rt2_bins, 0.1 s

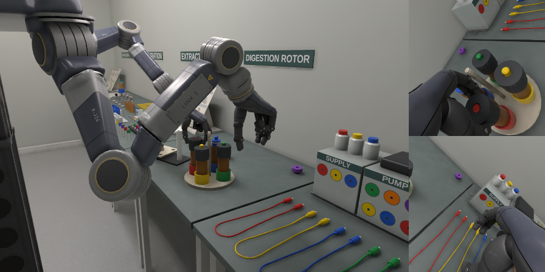R 452 -380 1032, 0 0 -100, 99 15 0, 57, tips 15 10 124, 24 83 125, 6 83 125, -10 40 66, -21 39 60. L 498 -6 926, 0 1 -100, -83 56 1, 47, tips 15 -15 124, 24 -77 125, 6 -76 125, -10 -43 56, -22 -42 51. Base. Camera 27 -891 1245, 48 83 -29, 87 -50 -1

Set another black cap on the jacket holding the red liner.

0 128 128 128 128 128 128 103 128 128 128 128 128 128 128 128 128 128 128 128 128 128 128 128 128 128 129 128 133 119 128 129 128 128 127 128 128 126 128 128 128 128 128 128 128 128 128 128
